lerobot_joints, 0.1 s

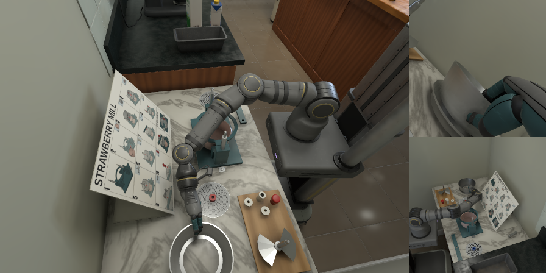R joints 10 81 67 67 10 46 -97, 485 391 47, -10 56 -82, -14 81 57, 0, tips 14 36 102, 17 44 104, 6 46 104. Torso joints 454. Base. Camera 480 520 666, -2 -60 -80, -100 0 3
{"j1.pos": 10.1, "j2.pos": 81.0, "j3.pos": 66.6, "j4.pos": 66.8, "j5.pos": 9.8, "j6.pos": 45.6, "j7.pos": -97.1, "grip.pos": 0, "thumb_x.pos": 13.7, "thumb_y.pos": 36.1, "thumb_z.pos": 101.6, "index_x.pos": 17.3, "index_y.pos": 44.4, "index_z.pos": 104.1, "middle_x.pos": 6.1, "middle_y.pos": 45.7, "middle_z.pos": 103.8, "t1.pos": 454.4, "forward.pos": 0.0, "left.pos": 0.0, "turn_left.pos": 0.0}

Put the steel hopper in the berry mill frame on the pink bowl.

{"j1.pos": 10.5, "j2.pos": 80.8, "j3.pos": 66.7, "j4.pos": 67.3, "j5.pos": 9.8, "j6.pos": 45.5, "j7.pos": -97.0, "grip.pos": 0, "thumb_x.pos": 18.4, "thumb_y.pos": 68.0, "thumb_z.pos": 79.6, "index_x.pos": 15.9, "index_y.pos": 18.7, "index_z.pos": 87.8, "middle_x.pos": 4.3, "middle_y.pos": 33.7, "middle_z.pos": 97.0, "t1.pos": 454.4, "forward.pos": -0.1, "left.pos": -0.1, "turn_left.pos": 0.0}
